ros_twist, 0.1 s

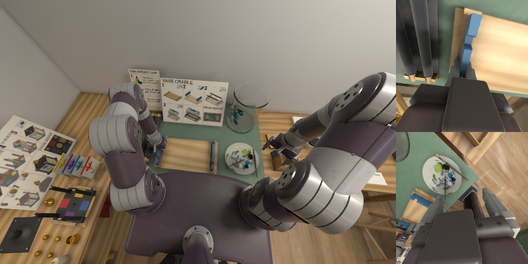R 289 -320 252, 0 0 -100, -64 -77 0, 94. L 345 269 46, 0 -1 -100, -1 -100 1, 16. Base. Head 6 60. Camera 8 6 894, 49 5 -87, 10 -100 0

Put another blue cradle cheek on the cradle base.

right_twist: {linear: {x: 0.000, y: 0.000, z: 0.000}, angular: {x: 0.00, y: 0.00, z: 0.00}}
right_gripper: {position: 0.094}
left_twist: {linear: {x: 0.000, y: 0.000, z: 0.000}, angular: {x: 0.00, y: 0.00, z: 0.00}}
left_gripper: {position: 0.026}
cmd_vel: {linear: {x: 0.000, y: 0.000}, angular: {z: 0.00}}
head: {pan: 0.00, tilt: 0.00}
